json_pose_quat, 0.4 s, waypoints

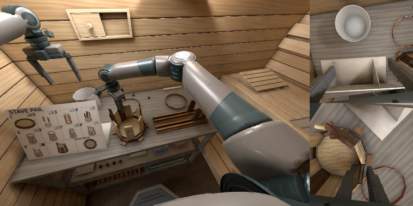R 622 89 999, 0 0 -100, 86 51 0, 26. L 723 335 1198, 0 0 -100, 0 -100 0, 128. Base. Camera 137 -17 1505, 69 -17 -71, -24 -97 0
{"right": {"position": [0.622, 0.089, 0.999], "rotation": [0.000, -0.497, -0.868, 0.000], "gripper": 0.026}, "left": {"position": [0.723, 0.335, 1.198], "rotation": [0.000, 1.000, 0.000, -0.001], "gripper": 0.128}, "base": [0.000, 0.000, 0.000]}

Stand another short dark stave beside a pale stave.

{"right": {"position": [0.622, 0.085, 1.039], "rotation": [0.000, -0.499, -0.866, 0.001]}}
